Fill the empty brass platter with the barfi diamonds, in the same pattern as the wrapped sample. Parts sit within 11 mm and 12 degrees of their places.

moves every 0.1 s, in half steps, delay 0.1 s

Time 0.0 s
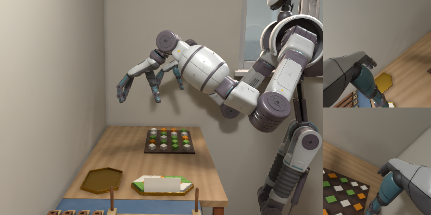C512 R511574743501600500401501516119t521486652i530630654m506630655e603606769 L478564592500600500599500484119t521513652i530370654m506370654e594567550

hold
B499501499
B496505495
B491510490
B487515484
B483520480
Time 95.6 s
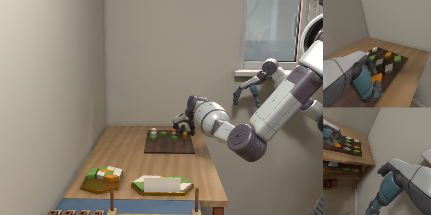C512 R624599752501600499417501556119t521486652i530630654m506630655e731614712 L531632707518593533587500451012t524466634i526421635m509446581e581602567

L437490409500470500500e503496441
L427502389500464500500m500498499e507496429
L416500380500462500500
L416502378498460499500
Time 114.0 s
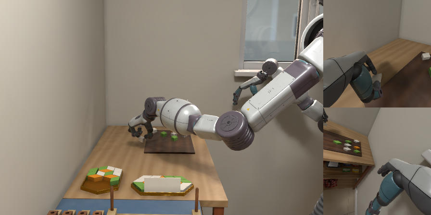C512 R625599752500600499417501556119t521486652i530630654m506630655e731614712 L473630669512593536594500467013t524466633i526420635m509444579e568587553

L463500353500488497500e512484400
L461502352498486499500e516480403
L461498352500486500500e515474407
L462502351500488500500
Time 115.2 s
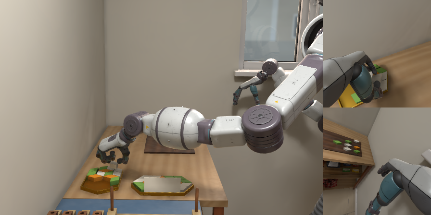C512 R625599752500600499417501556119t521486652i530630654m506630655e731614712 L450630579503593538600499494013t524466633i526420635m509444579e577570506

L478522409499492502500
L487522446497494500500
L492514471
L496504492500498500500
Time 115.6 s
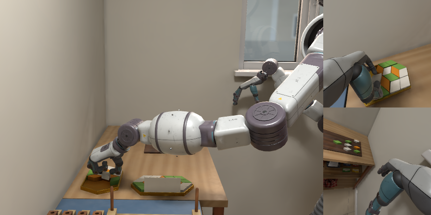C512 R624599752501600499417501556119t521486652i530630654m506630655e731615712 L446634566501593537600499498013t524466633i526420635m509444579e578568503

hold
hold
hold
hold
L499504502
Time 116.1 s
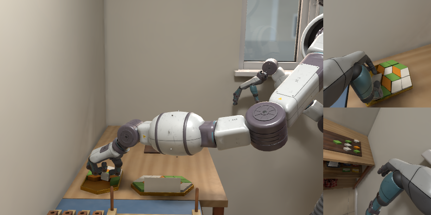C512 R624599752501600499417501556119t521486652i530630654m506630655e731615712 L446634565501593538600500499013t524466633i526420635m509444579e578568503

L500510503
L500518503502498501500
L502522501
L503518502
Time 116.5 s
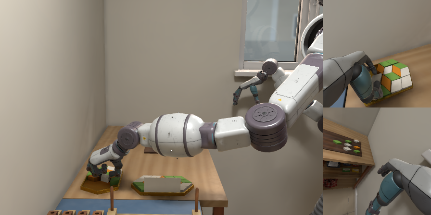C512 R624599752501600499417501556119t521486652i530630654m506630655e731615712 L446637566500592538600500500013t524466633i526420635m509444579e579570504

L505510507
hold
L502502504
hold
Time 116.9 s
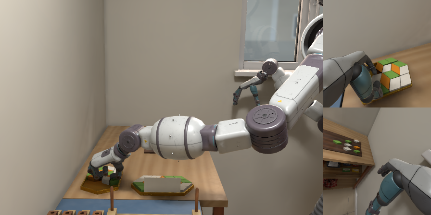C512 R625599752501600499417501556119t521486652i530630654m506630655e731615712 L447638567500592538600500500013t524466633i526420636m509444579e579571504

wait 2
L500502500t501495498i501505498
Lt500499500i500501500
Lt500501500i500499500
L500498500
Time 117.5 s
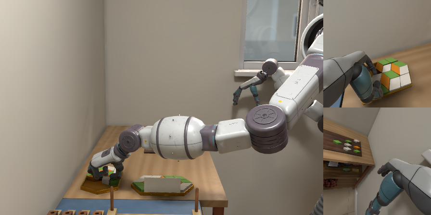C512 R625599752501600499417501556119t521486652i530630654m506630655e731615712 L447638567500592538600500500013t524466633i526420636m509444579e579571504

L500486500t500502500i500499500
L500474503t500502500i500498500
L510470520500498500500t500504500i499495500m500501506
L522476543500496500500t500502500m500500507
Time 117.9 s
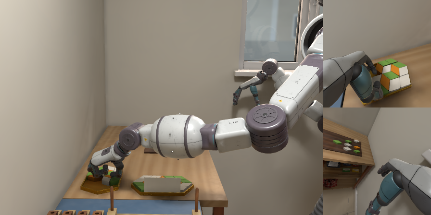C512 R624599752501600499417501556119t521486652i530630654m506630655e731615712 L447635567500592538600500500016t524468633i526418636m509444579e579570503

L537486575500494500500m500500507
L548496597500490500500m500500507
L558500617500488500500m500501506
L562500625500488500500m500501505
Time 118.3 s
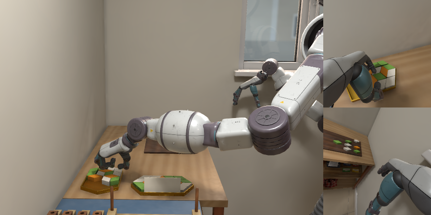C512 R625599752501600499417501556119t521486652i530630654m506630655e731615712 L455633583498592538600500506020t524469633i525414636m509445589e582575505

L565500630500488497500e510552549
L565502630500488497500e507554559
L564498629500488500500e507558569
L565502630500488500500e508562577
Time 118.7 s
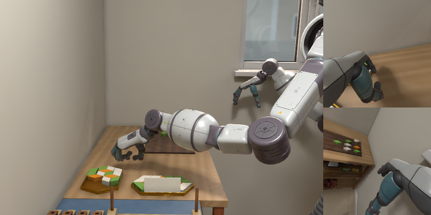C512 R624599752501600500417501556119t521486652i530630654m506630655e731614712 L468633609495592538599500515019t524469633i525414636m509446593e584587516

L565500630500486500500e506558586
L564500632500486500500e505554593
L564500632500488500500
L565502630498488499500
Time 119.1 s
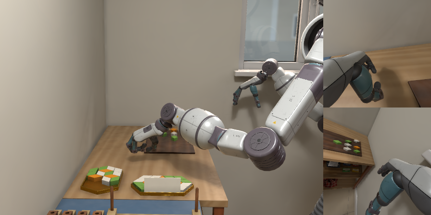C512 R624599752501600500417501556119t521486652i530630654m506630655e731614712 L481632636491592538597500524019t524469633i525414636m509446593e586598535

L565500630498488499500e509542609
L564500629498488499500e509534611
L564502629500486500500e511530615
L565500630500486500500e516526619
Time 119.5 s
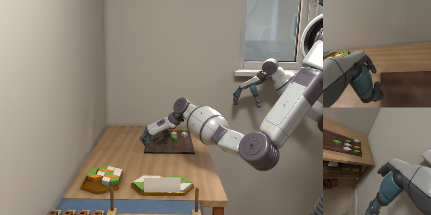C512 R624599752501600500417501556119t521486652i530630654m506630655e731614712 L494633662488592536594499533019t524469633i525414636m509446593e588606557

L565500630500488500500e517520623
L564498629500488500500e519514624
L563502626498488499500e520508623
L561504622498488499500e507494610
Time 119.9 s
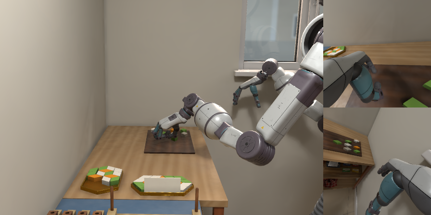C512 R624599752501600500417501556119t521486652i530630654m506630655e731614712 L507633688485592535591499542019t524469633i525414636m509446593e592609582

L551506604500490500500e492480585
L538514578500492500500e496484563
L524518547e505494542
L514512524501498498500e507500523
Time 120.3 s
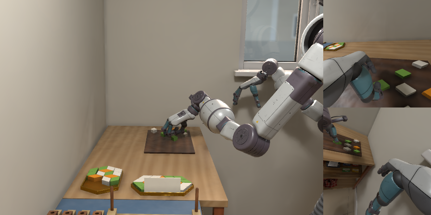C512 R624599752501600500417501556119t521486652i530630654m506630655e731614712 L517635708483593534588499548019t524469633i525414636m509446593e593607597

L502502507
hold
L500502500500500500500
L500500500
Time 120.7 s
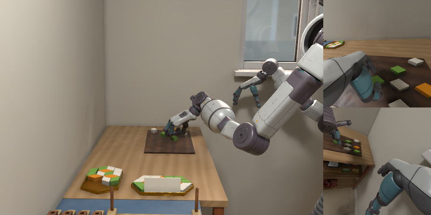C512 R625599752501600499417501556119t521486652i530630654m506630655e731614712 L518636709483592534588498548019t524469633i525414636m509446593e593607598

hold
hold
hold
L500510500t500499500i500502499
L499520502497498500500t500495500i501506499
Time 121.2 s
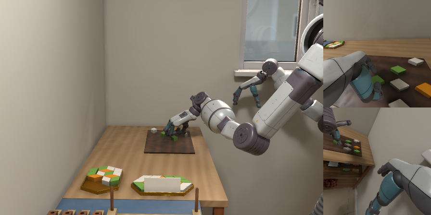C512 R624599752501600499417501556119t521486652i530630654m506630655e731614712 L518636709483592534587499548019t524469633i525414635m509446593e593607598

L502518501i501505500
Li501505500
L500500500i500505500
Lt500502499i500502499
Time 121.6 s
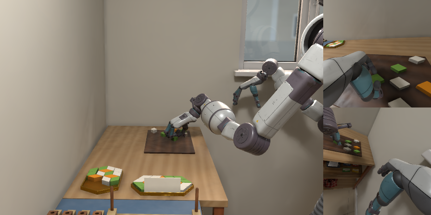C512 R625599752501600499417501556119t521486652i530630654m506630655e731614712 L518638709482593533587499549013t524466634i526420636m509446593e594607598

Lt500498498i500504498m500500497
Lt501494497i501505497m500501496
L500496500m500501496
L500480500t500493498i501508497m500500496
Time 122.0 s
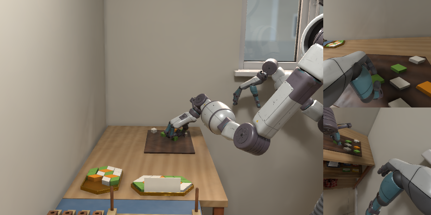C512 R624599752501600499417501556119t521486652i530630654m506630655e731614712 L518638709482593533587499549012t525465633i526420635m509447589e594607598

L498464496t500493498m500500496
L488458480500502500500m500500496
L476466456500506500500m500500496e478496457
L457482425500508500500e473498425
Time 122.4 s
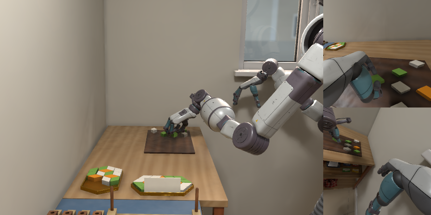C512 R625599752501600499417501556119t521486652i530630654m506630655e731614712 L516631706483593533588499548012t524465633i526421635m509446584e591606595

L444492400500510500500m500500496e473498402
L433500381500512500500e475496383
L431500371500514500500e477490375
L428500369501514498500t501492497m500498498e478484373
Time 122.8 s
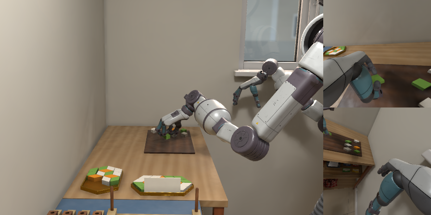C512 R624599752500600499417501556119t521486652i530630654m506630655e731614712 L503630683485593534591500540012t524465634i526421635m509446580e586605573

L428500369501514498500e481478376
L428500369500514500500e484472378
L428500369500514500500e486464382
L428500369502512501500e488458386
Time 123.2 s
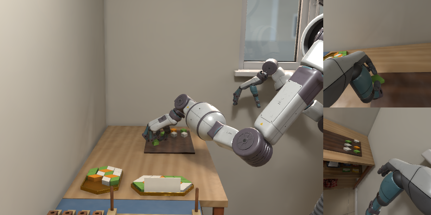C512 R624599752500600499417501556119t521486652i530630654m506630655e731614712 L487630653489593536595500530013t524465634i526421635m509444579e582599548

L428500369502512501500
L428502369500514500500
L428500369501514498500
L428500369501514498500e492442410
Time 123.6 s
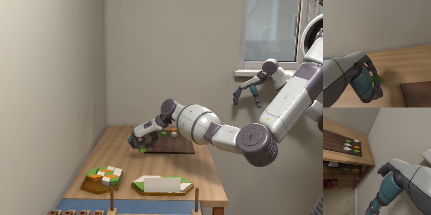C512 R625599752500600499417501556119t521486652i530630654m506630655e731614712 L474630630492593537598499522013t524465634i526421635m509444579e580590528

L428500369500514500500e490438416
L428500369502514501500e490438426
L428500369502512501500e491440437
L428498369500512500500
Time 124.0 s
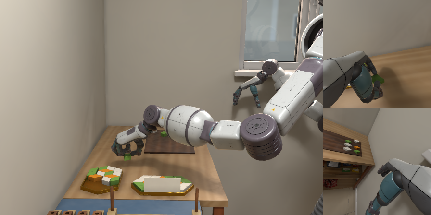C512 R624599752500600499417501556119t521486652i530630654m506630655e731614712 L457630600496593538599500511013t524465634i526421635m509444579e578577513

L428500369500512500500
L431504371500512500500
L431502377502512501500
L441510397502510501500
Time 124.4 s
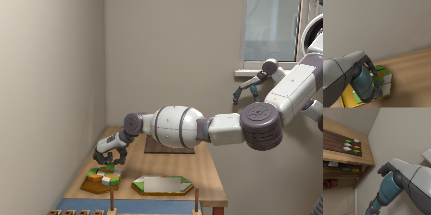C512 R624599752501600499417501556119t521486652i530630654m506630655e731614712 L445630578500592538600499503013t524465634i526421635m509444579e574568507

L455520418500508500500
L474522452
L486512476499502502500
hold
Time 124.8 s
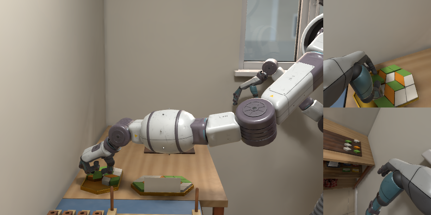C512 R624599752501600499417501556119t521486652i530630654m506630655e731614712 L438634566501592539600499499013t524465634i526421635m509444579e572567510

hold
hold
hold
hold
L500504500
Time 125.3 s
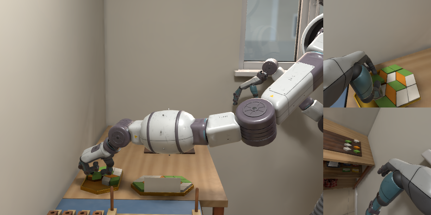C512 R624599752501600499417501556119t521486652i530630654m506630655e731614712 L438634566501592538600500499013t524465634i526421635m509444579e572567510

L500508500499500502500
L500516500
L502522501
L503520505
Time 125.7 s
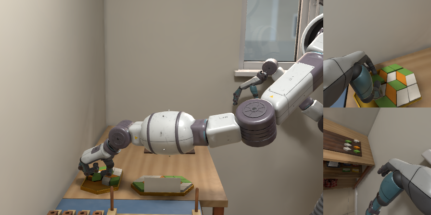C512 R625599752501600499417501556119t521486652i530630654m506630655e731614712 L438636566500593538600500499013t524465634i526421635m509444579e572568511

L504512508
L502504507
hold
hold
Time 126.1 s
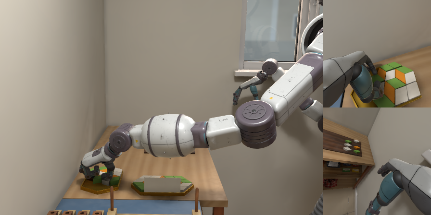C512 R625599752501600499417501556119t521486652i530630654m506630655e731614712 L439638567500593538600500499013t524465634i526421635m509444579e572569511

hold
Lt500496498i500503499
L500502500t499500500i500501500
Lt500501500i500499500
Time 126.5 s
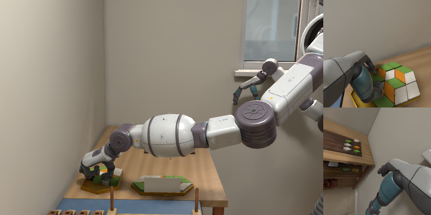C512 R624599752501600499417501556119t521486652i530630654m506630655e731614712 L439638567500593538600500499013t524465633i526421635m509444579e572569511

L500498500
L500486500t500502500i500498499
L502474504t500502500i500498500m500500501
L511470521t500504500i499495500m500501506
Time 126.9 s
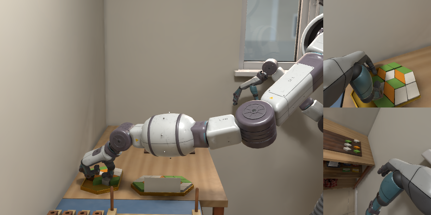C512 R624599752501600499417501556119t521486652i530630654m506630655e731614712 L439636567500593538600501499016t524467633i526419635m509444579e573568510

L524478544500496500500t500502500m500502509
L537488575500494500500m500502509
L549494602501490498500m500500507
L559500623501490498500m500499505e512530514
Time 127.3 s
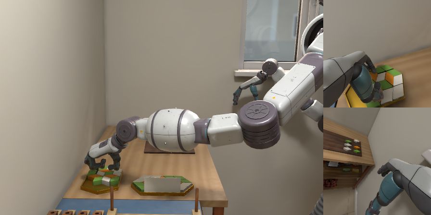C512 R625599752501600499417501556119t521486652i530630654m506630655e731614712 L446633581499593538600500503019t524469633i525415635m509447589e575570509

L564500632500488500500e509538527
L566502633498488499500
L566500633501488498500
L566500633501488498500
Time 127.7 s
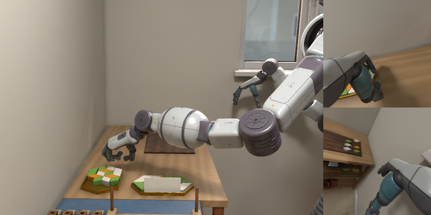C512 R625599752501600500417501556119t521486652i530630654m506630655e731614712 L459633608496593538599500512019t524469633i525415635m509446592e577579516

L566500636500488500500
L566500636500488500500e502554581
L566500636498488499500e502550588
L564500635498488499500e504548595
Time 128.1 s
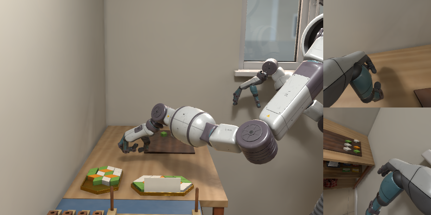C512 R624599752501600500417501556119t521486652i530630654m506630655e731614712 L474633638492593537598499522019t524469633i525415635m509446592e579591532

L566500636500488500500e507546605
L566500636500488500500e509542609
L566502636500488500500e510536613
L566500636498488499500e511530618
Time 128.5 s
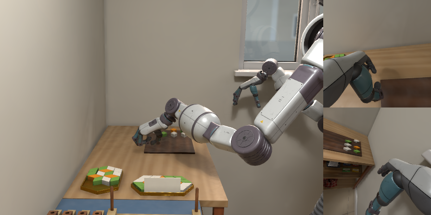C512 R625599752501600500417501556119t521486652i530630654m506630655e731614712 L486633662489592537596499529019t524469633i525415635m509446592e580599554

L567500634498488499500e514526621
L567500634500488500500e517520623
L564500635500488500500e519514624
L564500635500488500500e522504627
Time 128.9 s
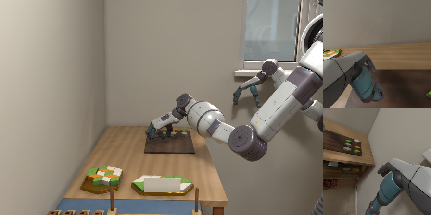C512 R624599752501600500417501556119t521486652i530630654m506630655e731614712 L499633690487592536593499537019t524469633i525415635m509446592e584604579

L566502633500488500500e525498629
L564500632500488500500e528492626
L562502625500488500500e529486622
L554508606500490500500e528484604
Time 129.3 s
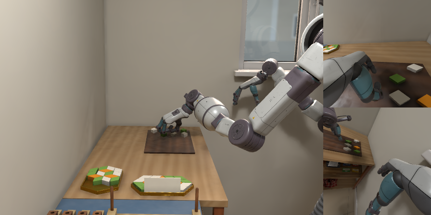C512 R625599752501600500417501556119t521486652i530630654m506630655e731614712 L512633716484592535589498545019t524469633i525415635m509446592e590602604

L540512582500492500500e524484580
L524516550
L514512524500498500500
L502502507
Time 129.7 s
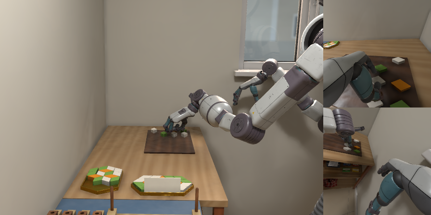C512 R624599752501600499417501556119t521486652i530630654m506630655e731614712 L518635729483592534587499549019t524469633i525415635m509446592e593600616

hold
L500502500
hold
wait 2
L500510500t500498500i500501500
